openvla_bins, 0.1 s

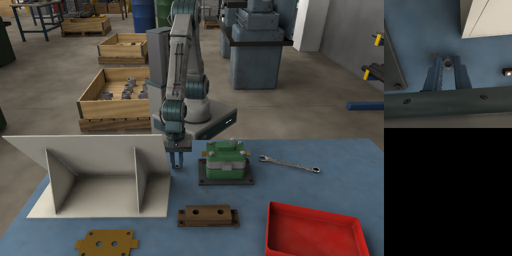R -55 136 986, 2 86 51, -100 1 1, 16. Base. Camera 635, -1 -86 -51

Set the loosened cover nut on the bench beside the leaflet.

128 128 128 128 128 128 0 128 128 128
